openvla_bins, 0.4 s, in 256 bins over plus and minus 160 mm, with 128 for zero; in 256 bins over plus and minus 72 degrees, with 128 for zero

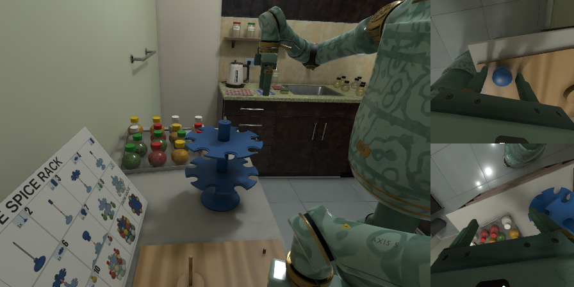R 172 -196 880, -4 90 42, -7 42 -90, 110. L 139 324 450, -5 91 42, -96 -16 25, 60. Base. Camera 510, 4 -90 -42

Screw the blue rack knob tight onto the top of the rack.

128 128 128 128 128 128 255 128 128 128 128 128 128 0 128 128 128
